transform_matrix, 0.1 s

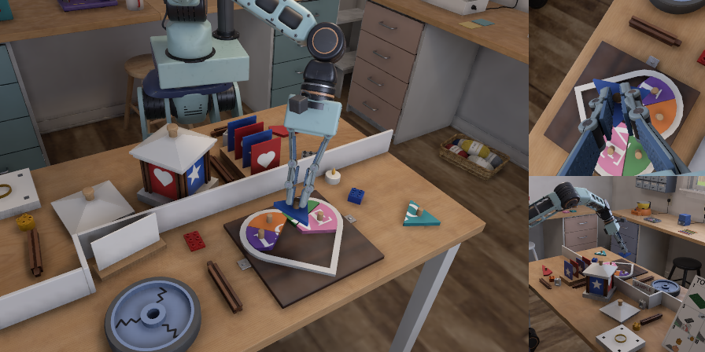R 716 85 144, 42 -27 -87, -53 -85 1, 12. Base. Camera 1282 -181 674, -74 26 -62, 30 95 4
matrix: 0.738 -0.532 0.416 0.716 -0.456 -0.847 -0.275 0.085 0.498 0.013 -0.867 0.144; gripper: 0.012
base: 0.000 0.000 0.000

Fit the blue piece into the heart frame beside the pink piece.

matrix: 0.685 -0.610 0.397 0.723 -0.524 -0.792 -0.314 0.127 0.506 0.007 -0.862 0.117; gripper: 0.000
